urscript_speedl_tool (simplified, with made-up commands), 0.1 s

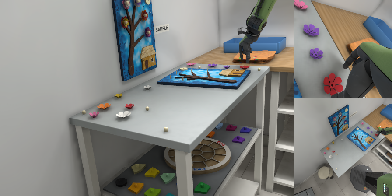R 482 325 1452, 0 100 0, -4 0 100, 42, tips 15 8 124, 15 86 125, 6 44 74, -10 40 66. Base. Camera 379, -3 32 95, 100 10 0

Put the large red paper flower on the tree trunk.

speedl(in_tool([0.002, 0.002, 0.043, 0.00, 0.02, -0.09]), a=5)
rq_move(143)
set_thumb([0.000, 0.000, 0.000])
set_index([0.000, 0.000, 0.000])
set_middle([0.000, 0.000, 0.000])
set_ring([0.000, 0.000, 0.000])
set_base([0.000, 0.000, 0.00])
